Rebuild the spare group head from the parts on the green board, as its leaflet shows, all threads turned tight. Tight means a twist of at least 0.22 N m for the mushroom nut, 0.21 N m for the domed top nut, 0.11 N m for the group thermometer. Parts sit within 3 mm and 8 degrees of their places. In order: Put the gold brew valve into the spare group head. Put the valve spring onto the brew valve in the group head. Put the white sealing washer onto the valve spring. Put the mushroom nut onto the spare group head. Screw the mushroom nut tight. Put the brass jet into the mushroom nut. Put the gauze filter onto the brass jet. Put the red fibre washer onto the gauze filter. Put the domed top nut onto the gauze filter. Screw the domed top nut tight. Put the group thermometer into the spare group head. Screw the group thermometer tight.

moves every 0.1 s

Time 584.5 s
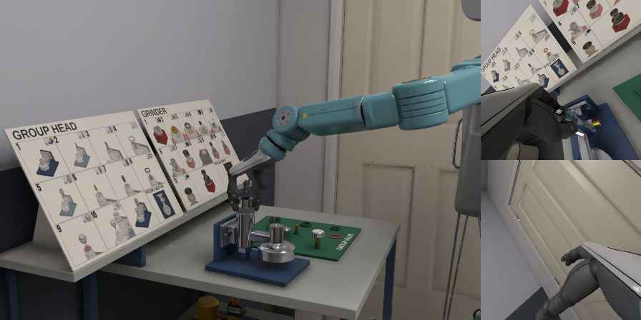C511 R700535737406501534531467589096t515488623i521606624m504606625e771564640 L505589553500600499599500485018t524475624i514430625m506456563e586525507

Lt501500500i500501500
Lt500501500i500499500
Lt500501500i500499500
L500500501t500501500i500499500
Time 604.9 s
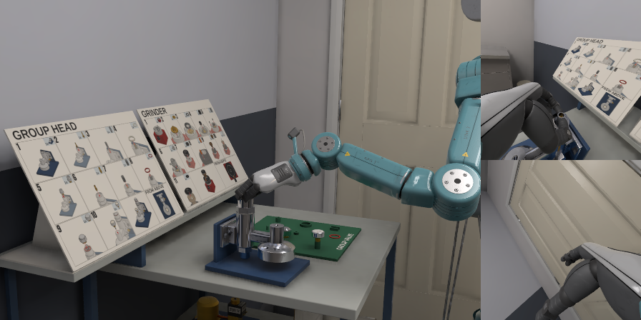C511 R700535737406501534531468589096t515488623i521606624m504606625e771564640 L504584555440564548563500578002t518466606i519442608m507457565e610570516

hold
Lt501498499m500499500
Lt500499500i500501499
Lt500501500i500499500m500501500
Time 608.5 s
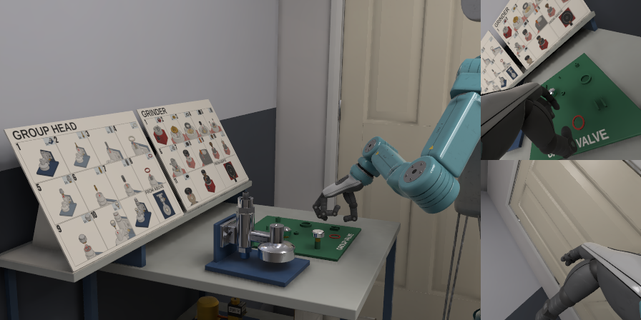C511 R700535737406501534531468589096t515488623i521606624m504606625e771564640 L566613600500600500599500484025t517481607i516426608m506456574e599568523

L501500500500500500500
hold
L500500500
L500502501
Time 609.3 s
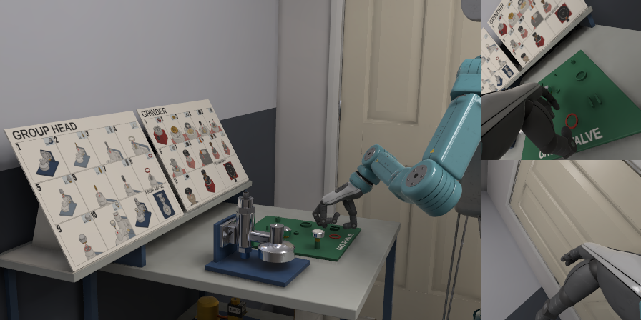C511 R700535737406501534531468589096t515488623i521606624m504606625e771564640 L566619601500600500599500484025t517481607i516426608m506456574e601570524

L500515503
L500513502t500497500i500503500
L499510502t500495500i500505500e500501502
L500509501i500505500
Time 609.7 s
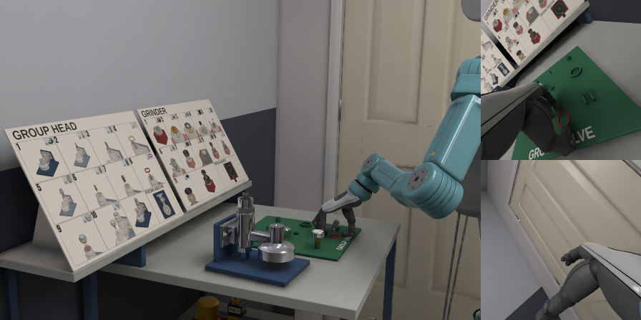C511 R700535737406501534531468589096t515488623i521606624m504606625e771564640 L566624602500600500599500484020t517478607i517429608m506456574e602572525

L500505501i501506500
Lt501498500i501505500
L501502500t501498500i501505500
Lt500497500i500505500
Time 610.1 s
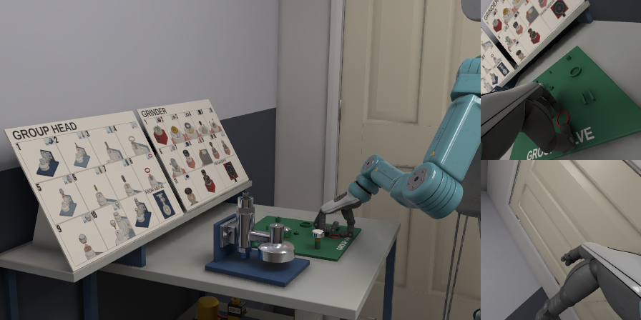C511 R700535737406501534531468589096t515488623i521606624m504606625e771564640 L566625602500600500599501484015t517475607i518434608m506456574e602572525

Lt500496500i500505500
Lt500499500i500501500
Lt500499499i500502499m500500499
Lt501497498i501504498m500500497
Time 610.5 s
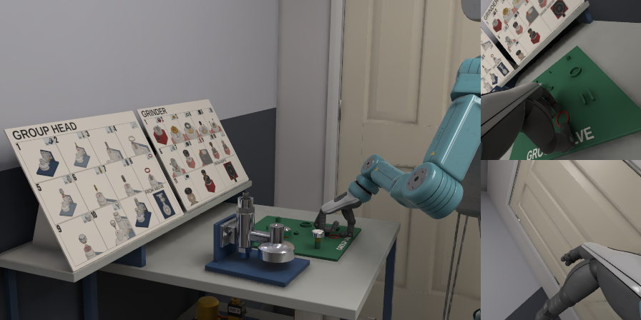C511 R700535737406501534531468589096t515488623i521606624m504606625e771564640 L566625602500600500599500484014t517475607i517435608m506456573e602572525

hold
L500498500m500500497
L500494500t500497499m500500497
L500490500
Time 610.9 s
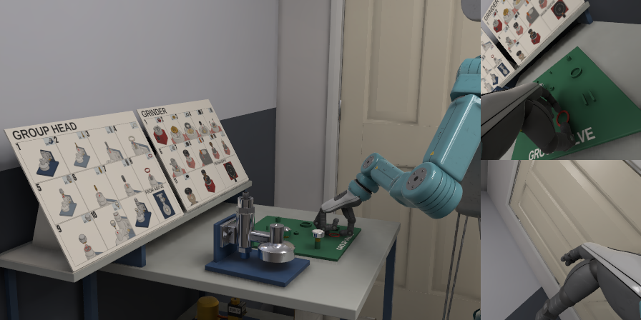C511 R700535738406501534531468589096t515488623i521606624m504606625e771564640 L566623602500600500599500484014t518474607i518434608m506456569e602572525

L500488499m500500497
L497482497
L492474494m500500497
L483466487
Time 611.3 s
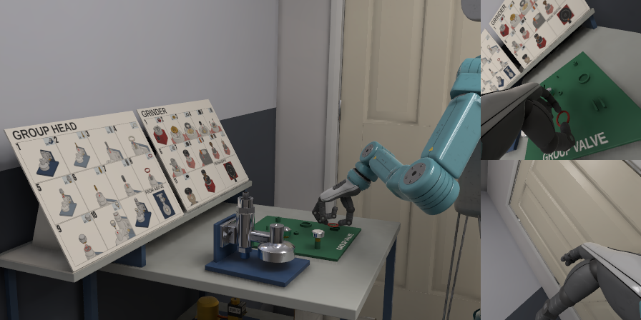C511 R700535738406501534531468589096t515488623i521606624m504606625e771564640 L564614600500600500599500484014t518474607i518434608m506456566e599569524

L475462480
L469463475m500499499e482463478
L466467472e484458476
L464470470e488456476
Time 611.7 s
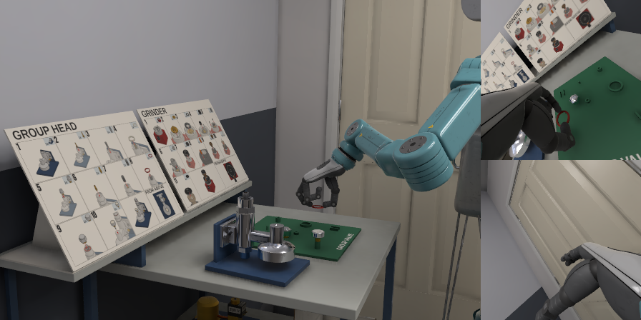C511 R700535737406501534531468589096t515488623i521606624m504606625e771564640 L550599590500600500599500484014t518474607i518434608m506455565e592555515

L463473469e491455478
L461475468e493453481
L460477468
L460478468
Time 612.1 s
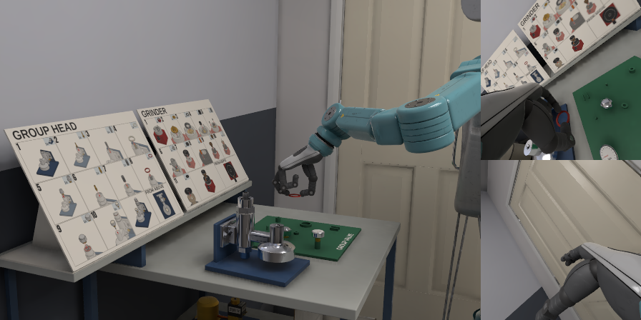C511 R700535737406501534531468589096t515488623i521606624m504606625e771564640 L534589576500600500599500484014t518474607i518434608m506455565e589535506

L460480468
L459481467
L459483466
L460486467
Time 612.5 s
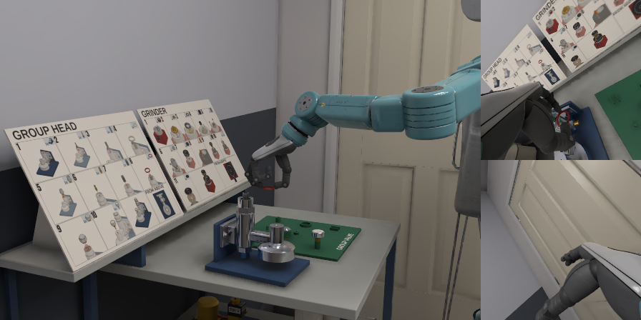C511 R700535737406501534531468589096t515488623i521606624m504606625e771564640 L516581563500600501599500484014t518474607i518434608m506455565e590529504

L462490469
L471496477
L481501485
L490502492
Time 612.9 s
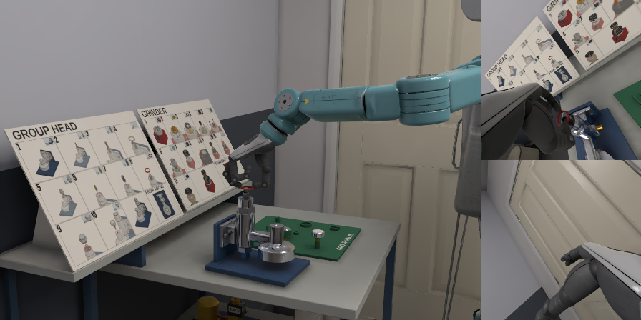C511 R700535737406501534531468589096t515488623i521606624m504606625e771564640 L505580554500600500599500484014t518474607i518434608m506455565e587523505

hold
hold
hold
L501504500
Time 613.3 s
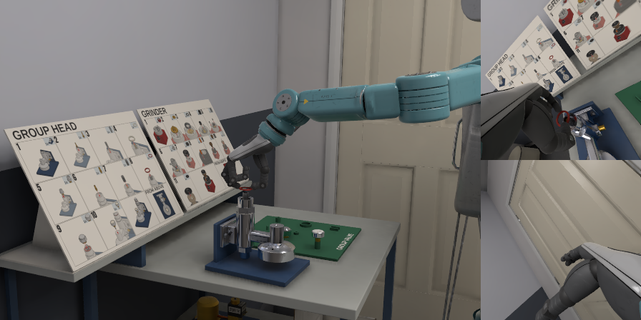C511 R700535737406501534531468589096t515488623i521606624m504606625e771564640 L505580554500600500599500484014t518474607i518434608m506455565e587522506

L501508500
L500510500e497490502
L500509500e496486503
L500508500e497489503
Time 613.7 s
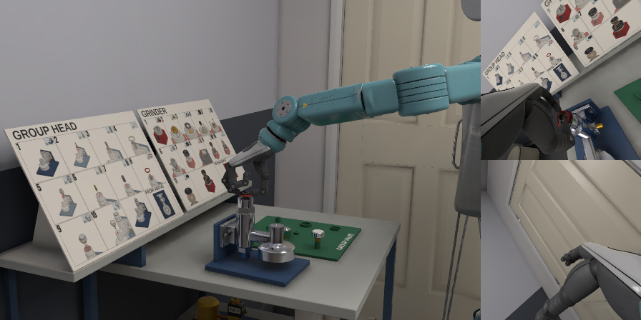C511 R700535738406501534531468589096t515488623i521606624m504606625e771564640 L505584554500600500599500484014t518474607i518434608m506455565e586519506

L500506500
hold
L500501500
Lt499497498i501505498
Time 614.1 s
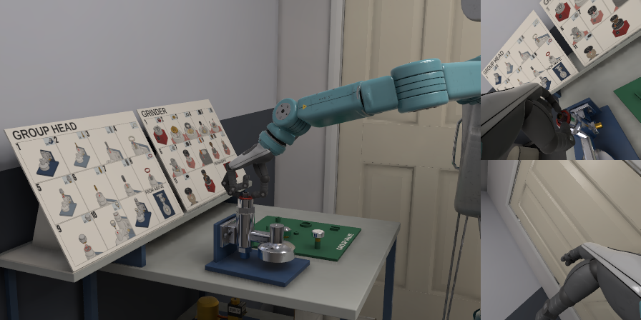C511 R700535737406501534531468589096t515488623i521606624m504606625e771564640 L505585554500600500599500484014t518474607i518434608m506455565e585517507

hold
Lt499498499i500504499
Lt500499500i500501500
Lt501501500i500499500
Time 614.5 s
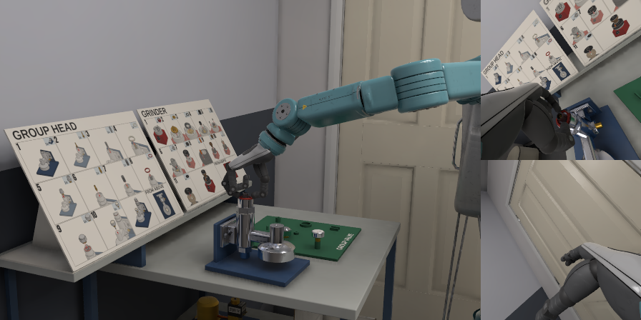C511 R700535737406501534531468589096t515488623i521606624m504606625e771564640 L505585553500600500599500484014t517474607i518434608m506455565e585517507

Lt500502500
Lt500503500i500497500
Lt499507501i499493500m500501504
Lt499505500i499493500m500500506
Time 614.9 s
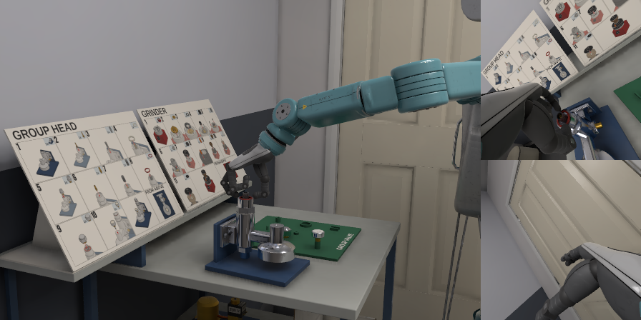C511 R700535737406501534531468589096t515488623i521606624m504606625e771564640 L505585553500600500599500484022t517479608i517429608m506456567e585517507

Lt499503499m500501507
Lm500500505
Lm500500503
Lm500500502
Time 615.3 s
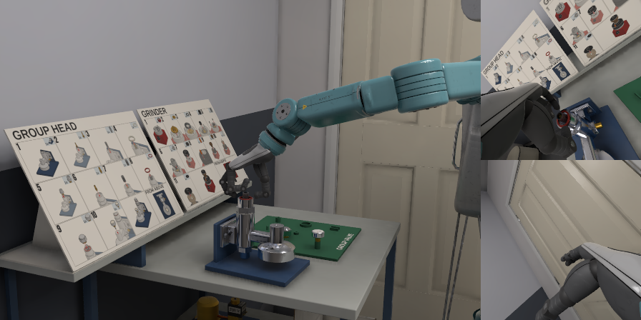C511 R700535737406501534531468589096t515488623i521606624m504606625e771564640 L505585553500600500599500484024t516480606i517426608m506456573e585517507

hold
hold
L500489500e502510497
L500478500
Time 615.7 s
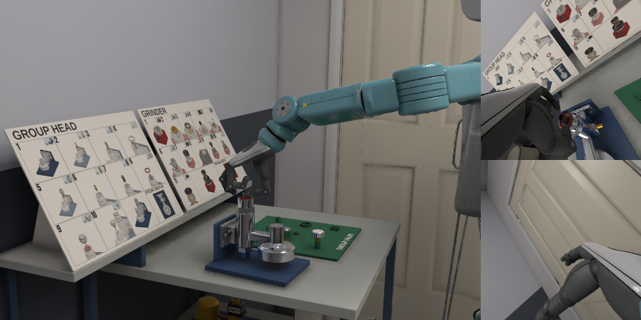C511 R700535738406501534531468589096t515488623i521606624m504606625e771564640 L505582554500600500599500484024t516480606i517426608m506456574e586519506

L500476500
L500480500
L500488500
hold
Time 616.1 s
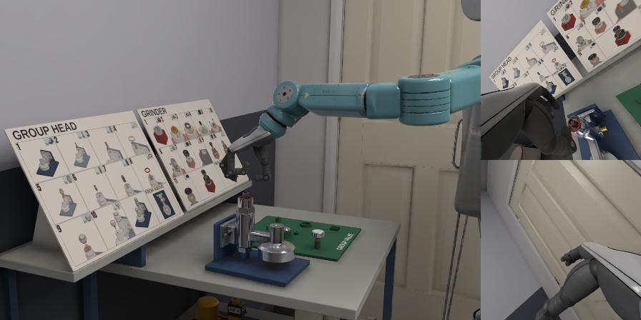C511 R700535738406501534531468589096t515488623i521606624m504606625e771564640 L505575554500600500599500484024t516480606i517426608m506456574e588523505

L500499500
hold
hold
Lt501502504i499496505
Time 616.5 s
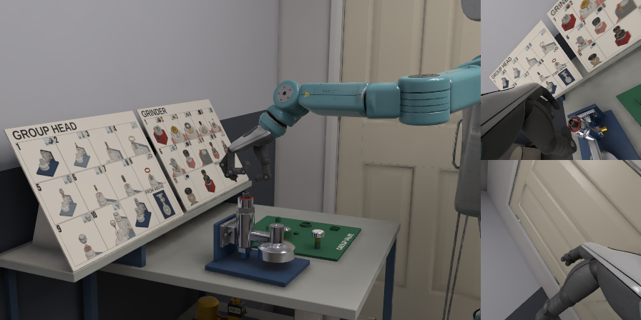C511 R700535738406501534531468589096t515488623i521606624m504606625e771564640 L505575554500600500599500484025t516481607i517426608m506456574e587523505

Lt501509513i498487514
Lt502520517i498476516
Lt499527512i500474509
Lt499522504
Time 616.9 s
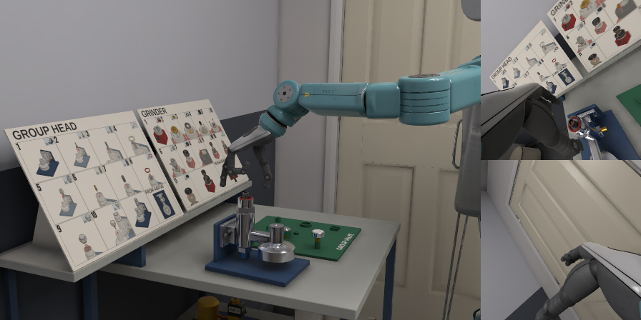C511 R700535737406501534531468589096t515488623i521606624m504606625e771564640 L505575554500600500599500484062t517504624i515397625m506456574e587523505

Lt498512500
Lt498505499
hold
L501499501t500494501i500502501
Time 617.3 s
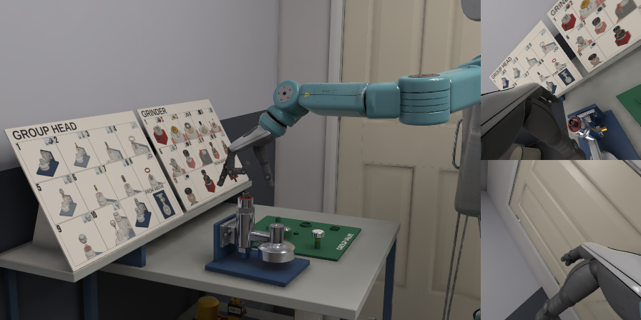C511 R700535737406501534531468589096t515488623i521606624m504606625e771564640 L505575554500600500599500484071t515512623i515395624m506456574e587523505

L503493505500501500500t500488501i500508501
L507488511500503500500i500511502
L514493524500505500500t500488500i500512501
L521503536500507500500t500488500i500513500
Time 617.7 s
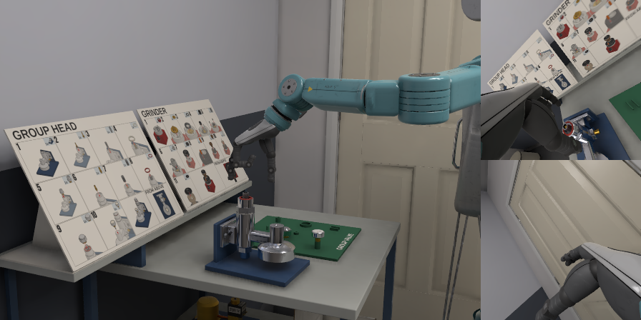C511 R700535737406501534531468589096t515488623i521606624m504606625e771564640 L510572561500600500598500479050t515497624i515408626m506456574e587523505

L524514543500508500500t500487500i500511500e490469508
L525521544500508500500t500487500i500510500e483458516
L526527543500507500500t500495500i500511500
L526531543500507499500t500497500i500504500
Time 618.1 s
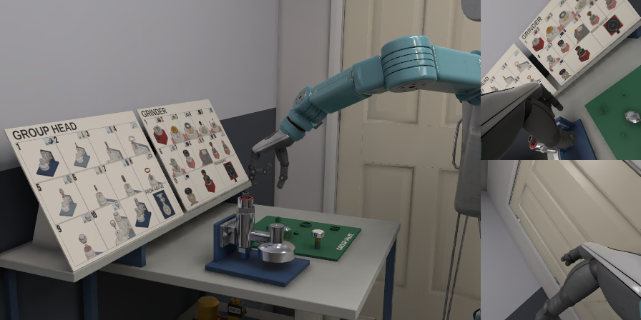C511 R700535737406501534531468589096t515488623i521606624m504606625e771564640 L520582579499600499595501469031t515485624i515422626m506456574e581507512

L524534541501507499500t500498500i500505500
L522536539501507500500
L520537535501507500500t500501500
L517537531501506500500t500494499i500508499m500500499e480507538
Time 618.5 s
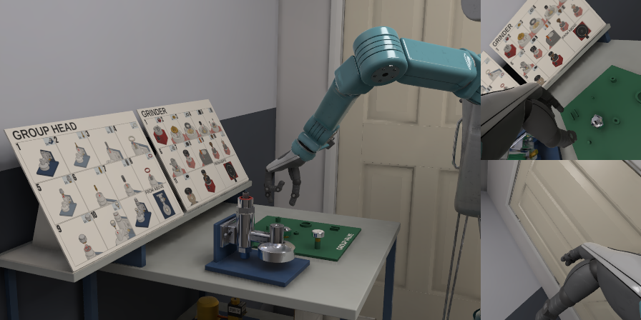C511 R700535737406501534531468589096t515488623i521606624m504606625e771564640 L530597595500600499591500459028t515484624i516425626m506456574e571504528

L512532522t500499500i500502500m500500501e484505535
L507524512501502500500t500499500i500499500e490504525
L502513504m500500501e495502511
Le499502503
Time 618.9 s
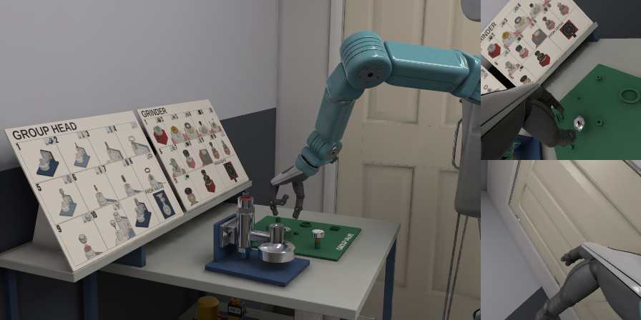C511 R700535738406501534531468589096t515488623i521606624m504606625e771564640 L532606600500600500590500456026t515482624i516425626m506457575e567505539

hold
hold
L500499500
hold
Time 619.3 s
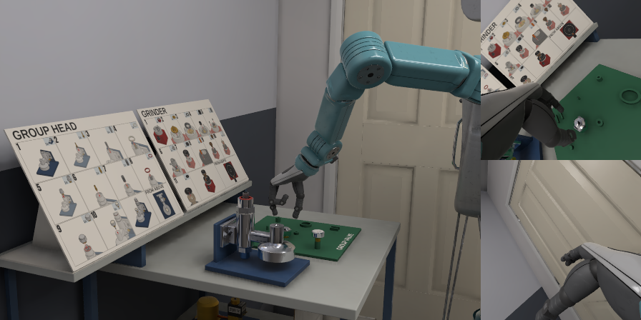C511 R700535737406501534531468589096t515488623i521606624m504606625e771564640 L532605600500600500590501456026t515482624i516425626m506457575e567505539

hold
L500499499
hold
L500500500
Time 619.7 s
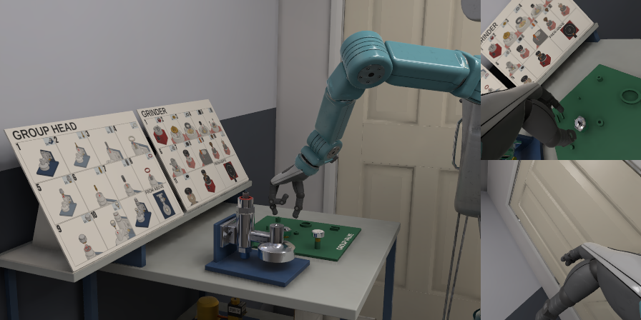C511 R700535737406501534531468589096t515488623i521606624m504606625e771564640 L532605599500600500590501456026t515482624i516425626m506457575e567505539

hold
hold
Le500502497
Le502509492
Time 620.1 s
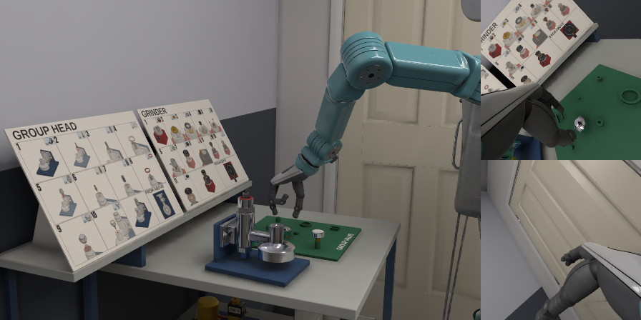C511 R700535738406501534531468589096t515488623i521606624m504606625e771564640 L532605599500600500590501456026t515482624i516425626m506457575e567506538

Le503513488
Le503512489
hold
hold
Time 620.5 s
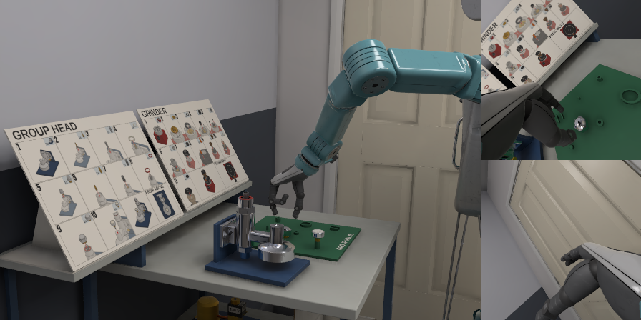C511 R700535737406501534531468589096t515488623i521606624m504606625e771564640 L532605599500600500590501456026t515482624i516425626m506457575e568510534

hold
hold
hold
L501508501
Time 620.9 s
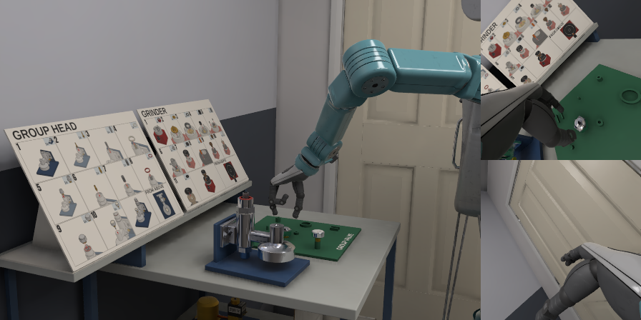C511 R700535737406501534531468589096t515488623i521606624m504606625e771564640 L532605599499600500590501456026t515482624i516425626m506457575e568510534

L501516503e493497521
L501520504500501500500e491493531
L501518504t500497500i500503500e492491534
L501515503t500494500i500505500e494492532
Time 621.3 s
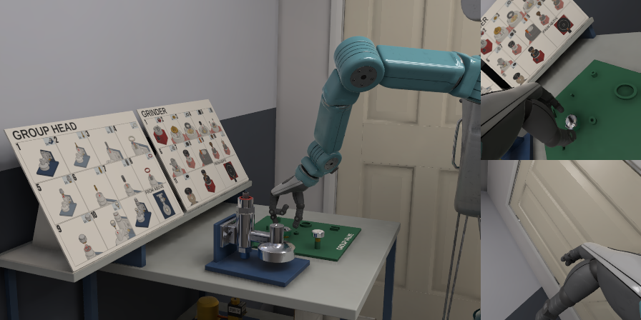C511 R700535738406501534531468589096t515488623i521606624m504606625e771564640 L533613601500600500590501456025t515481624i516426626m506457575e565508545

L501513502i500505500e496493532
L501511502t500495500i500506500e497492535
L500509502t500496500i500505500e499493533
L500505501t500496500i500506500e500496521
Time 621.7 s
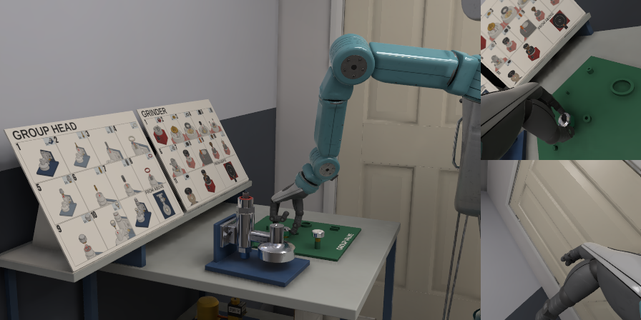C511 R700535738406501534531468589096t515488623i521606624m504606625e771564640 L533618602500600500589500455016t515475624i516432626m506457575e564505559

Re500501500 L500501500t500496500i499500500e500498508
Lt500498499i500503499e500499502
Lt500495499i500507498m500500498
Lt500492498i501512497m500500497
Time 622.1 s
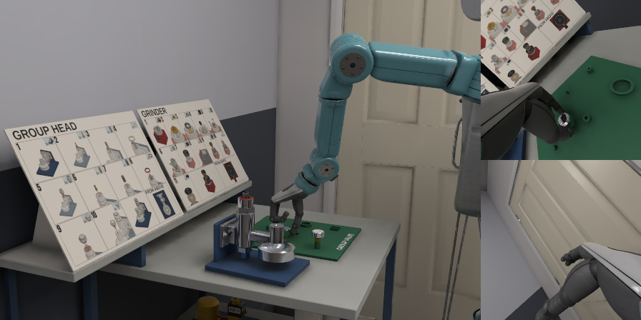C511 R700535738406501534531468589096t515488623i521606624m504606625e771564640 L533618602500600500590500456014t515474624i515434625m506456574e564504561

Lt500490498m500500497
Lt501489497i502511497m500500497
Lm500500497
Lm500500497
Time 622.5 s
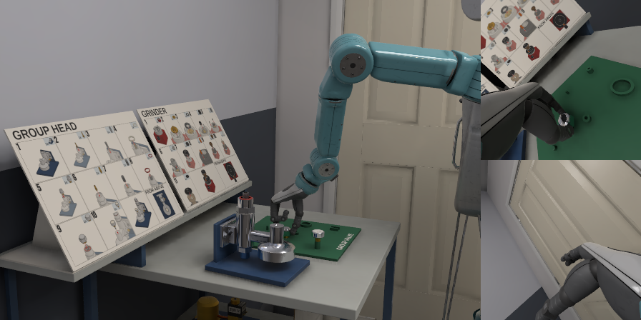C511 R700535738406501534531468589096t515488623i521606624m504606625e771564640 L533618602500600500590500456013t515474624i516435625m506456570e564505562

L500495499m500500497e500497496
Re500501500 L499486498500499500500e502490490
Re500498500 L496475494500494500500m500500497e504482484
L492464487500486500500e507474479
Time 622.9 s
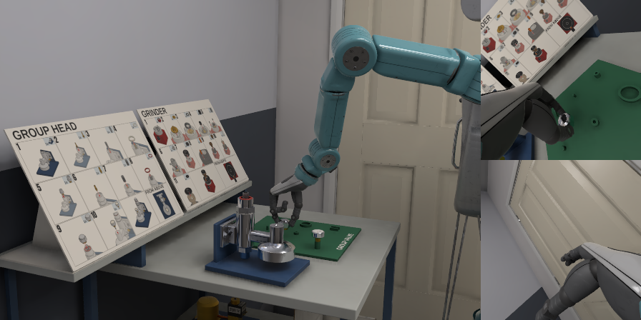C511 R700535737406501534531467589096t515488623i521606624m504606625e771564640 L532610600499600501592501461013t515474624i516435625m506456566e564500558

L489461478499480499500m500500497e509474477
L485459473500476500500e512472473
L483460469500475500500e513474478
L482462466500474500500t501489498m500499498e513478479
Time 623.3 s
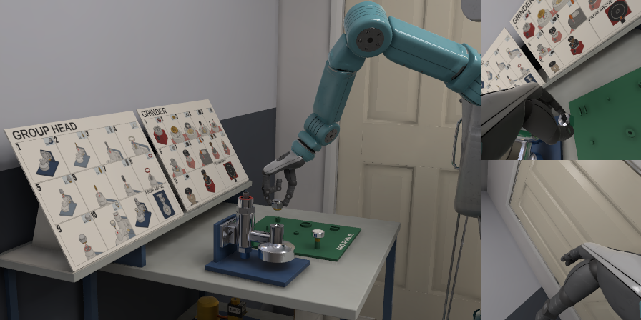C511 R700535737406501534531467589096t515488623i521606624m504606625e771564640 L525593588500600501600501495013t515474624i516435625m506456564e569489547

L481464466499474500500e512481483
L480467465499475499500e512480490
L480469465499475499500
L480470466500474500500
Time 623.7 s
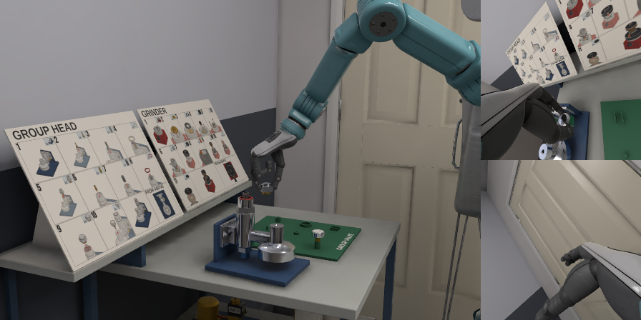C511 R700535738406501534531468589096t515488623i521606624m504606625e771564640 L517580573500600500595499532014t515474624i516435625m506455563e574481541

L481473466499474501500
L481477467499475501500
L481482468499475500500
L483488470500475500500
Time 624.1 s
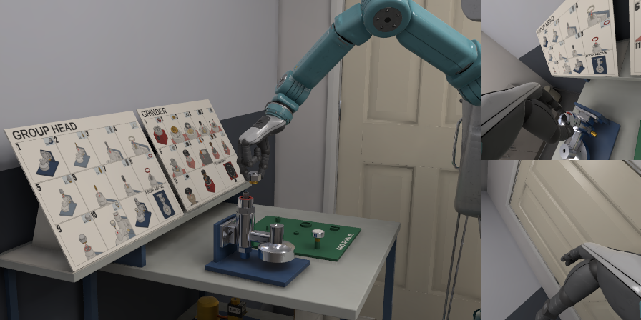C511 R700535737406501534531468589096t515488623i521606624m504606625e771564640 L509571560500600500577500564014t515474624i516435625m506455563e576479540

L487497476500479500500
L491506485499485500500
L495509493499492500500
L498505498
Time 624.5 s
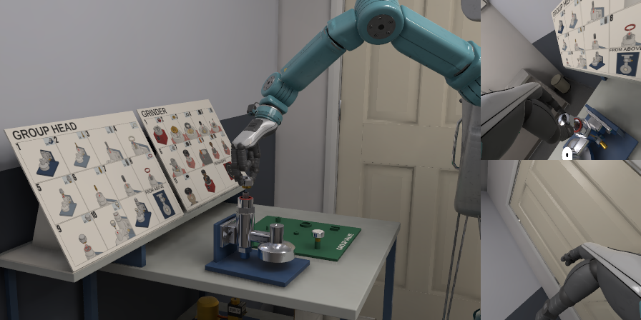C511 R700535738406502534531468589096t515488623i521606624m504606625e771564640 L506573554500600500563500578014t515474624i516435625m506455563e573483542

hold
hold
hold
hold
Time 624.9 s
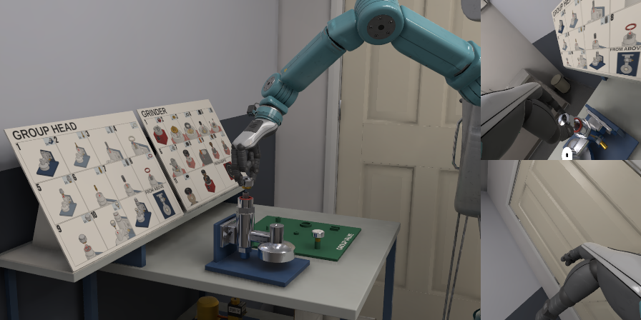C511 R700535737406501534531468589096t515488623i521606624m504606625e771564640 L506573554500600500563500577014t515474624i516435625m506455563e573483542

L500500500
hold
hold
L499505500
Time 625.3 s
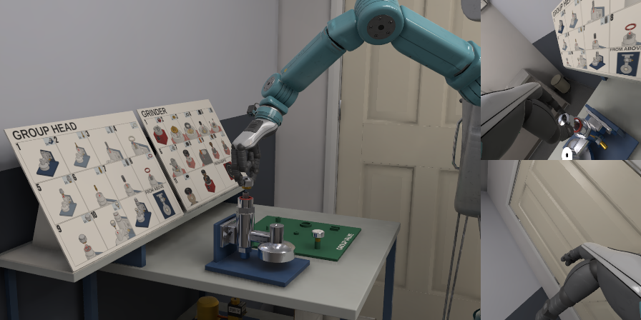C511 R700535737406501534531468589096t515488623i521606624m504606625e771564640 L506573554500600500563500577014t515474624i516435625m506455563e573483542

L498509500
L499511499e496504506
L500511500
L500509500
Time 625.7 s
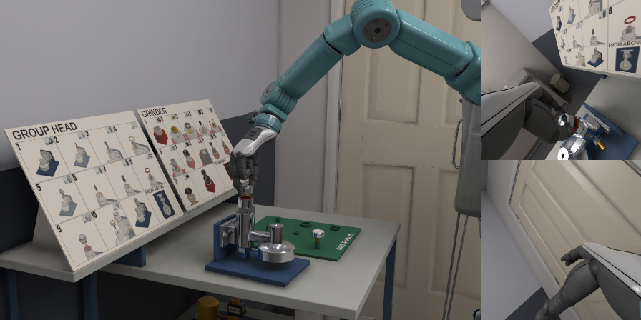C511 R700535737406501534531468589096t515488623i521606624m504606625e771564640 L505578554500600500563500577014t515474624i516435625m506455563e572485544

L500507500
L500504500
hold
L500501500500499500500
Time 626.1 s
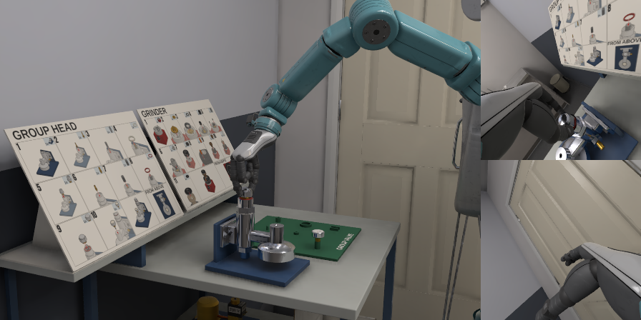C511 R700535738406501534531468589096t515488623i521606624m504606625e771564640 L505579554500600500563500577014t515474624i516435625m506455563e571486544

hold
hold
L500501500500507500500
L500501500500516500500
